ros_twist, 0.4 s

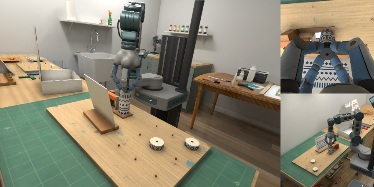R 430 140 155, 0 0 -100, 77 64 0, 25, tips 0 -22 157, 22 0 157, 0 21 157, -22 0 157. Base. Camera 888 626 374, -71 -61 -34, -68 73 10

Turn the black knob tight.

twist: {linear: {x: 0.000, y: -0.001, z: 0.001}, angular: {x: 0.00, y: 0.00, z: -2.07}}
gripper: {position: 0.010}
thumb: {thumb_x: 0.000, thumb_y: 0.000, thumb_z: 0.000}
index: {index_x: 0.000, index_y: 0.000, index_z: 0.000}
middle: {middle_x: 0.000, middle_y: 0.000, middle_z: 0.000}
ring: {ring_x: 0.000, ring_y: 0.000, ring_z: 0.000}
cmd_vel: {linear: {x: 0.000, y: 0.000}, angular: {z: 0.000}}
